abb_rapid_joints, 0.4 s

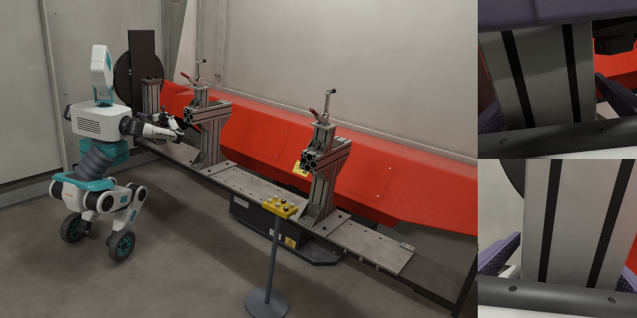R joints 66 22 -67 71 -32 35 -82, 609 105 222, 20 98 -1, 98 -20 0, 128. L joints 58 37 -86 98 -46 -34 -69, 644 23 130, 86 -52 2, -52 -86 0, 128. Torso joints 39. Base. Camera -1538 -1502 1043, 85 33 -41, 39 -92 7
T_ROB_R: MoveAbsJ [65.7,22.0,-66.9,70.6,-32.1,35.5,-82.4], vmax, fine, tool0;
T_ROB_R: g_MoveTo 128.0;
T_ROB_L: MoveAbsJ [58.4,36.5,-85.6,98.3,-46.1,-34.4,-69.0], vmax, fine, tool0;
T_ROB_L: g_MoveTo 128.0;
Set_torso [38.6];
Set_base [0.0,0.0,0.0];

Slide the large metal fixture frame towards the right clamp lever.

T_ROB_R: MoveAbsJ [65.0,22.7,-67.1,75.5,-32.2,36.2,-82.9], vmax, fine, tool0;
T_ROB_L: MoveAbsJ [58.3,36.6,-86.6,102.2,-46.6,-34.3,-70.8], vmax, fine, tool0;
Set_base [0.2,0.0,0.0];
